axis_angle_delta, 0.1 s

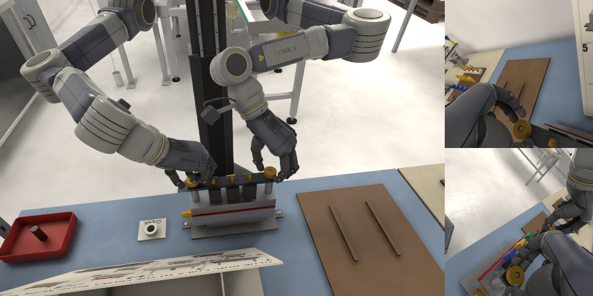R 532 -88 1029, 0 0 -100, -32 95 0, 30, tips 15 24 124, 23 69 125, 6 69 125, -10 40 66, -21 40 59. L 533 85 1030, 1 -1 -100, -68 -73 0, 30, tips 15 -24 124, 24 -69 125, 6 -69 125, -10 -40 66, -22 -39 59. Base. Camera 920 -44 1483, -72 5 -69, 11 99 -4

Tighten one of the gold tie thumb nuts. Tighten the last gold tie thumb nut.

right position: 0.1 0.0 0.1; rotation: 0.00 0.00 1.00 19.5; gripper: 2.2; thumb: 0.0 0.4 0.0; index: 0.1 -0.4 0.0; middle: 0.0 -0.5 0.0; ring: 0.0 0.0 0.0; little: 0.0 0.0 0.0
left position: -0.2 0.0 -0.1; rotation: 0.02 0.03 1.00 19.5; gripper: 2.2; thumb: 0.0 -0.5 0.0; index: 0.0 0.3 0.0; middle: 0.0 0.4 0.0; ring: 0.0 0.0 -0.1; little: 0.1 0.0 0.0
base: 0.0 0.0 0.0
